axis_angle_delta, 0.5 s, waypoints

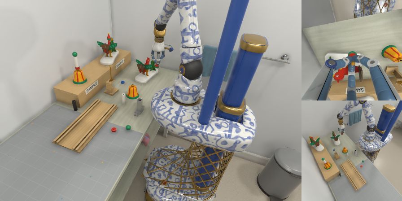R 322 -295 174, 0 -4 -100, 64 77 -3, 3, tips 0 -6 145, 9 4 146, -11 6 146. Base. Camera -36 857 766, 25 -75 -61, -93 -36 6

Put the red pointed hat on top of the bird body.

position: 9.6 -5.9 6.4; rotation: -0.14 -0.02 -0.99 19.8; gripper: 0.0; thumb: 0.0 0.4 -0.2; index: -0.6 -0.3 -0.3; middle: 0.6 -0.3 -0.3
base: 0.0 0.0 0.0
